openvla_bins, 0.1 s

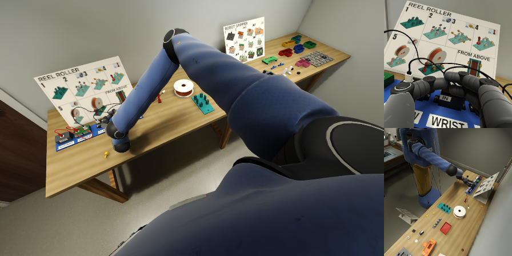R -474 -82 843, -53 -62 59, 82 -54 17, 0, tips 0 -12 159, 15 2 158, -15 14 161. Base. Camera 1560, 0 -57 -82

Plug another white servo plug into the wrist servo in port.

128 128 128 128 128 128 0 128 128 128 128 128 128 128 128 128 128 128 128
